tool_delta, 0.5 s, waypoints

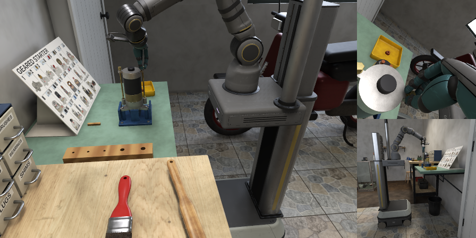R -136 335 907, 0 100 -1, 22 1 98, 1, tips 12 32 104, 21 44 105, 5 46 104. Base. Camera 1379, 0 53 85, 100 0 0

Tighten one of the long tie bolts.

R501501501499500532503t500498500i500502500m500502500 B500500500
